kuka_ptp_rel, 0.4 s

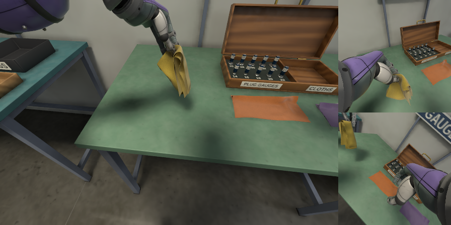R joints -17 97 79 115 -82 80 -164, 449 -326 250, 0 1 -100, 95 31 1, 46, tips 15 16 124, 21 78 125, 4 78 125, -12 77 122. L joints 135 49 -85 113 79 -62 78, 542 54 222, -1 -48 -88, -100 3 0, 0, tips 15 -40 125, 23 -51 126, 2 -47 125, -13 -47 122. Torso joints 360. Base. Head 9 49. Camera 184 12 387, 65 10 -75, 15 -99 0

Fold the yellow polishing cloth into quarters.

R: PTP_REL {A1 -0.01, A2 -0.03, A3 0.00, A4 -0.02, A5 0.01, A6 -0.01, A7 -0.05}
R: GRIP(46.9)
L: PTP_REL {A1 0.36, A2 -0.73, A3 -0.24, A4 -0.18, A5 -0.39, A6 -0.84, A7 0.11}
L: GRIP(0.2)
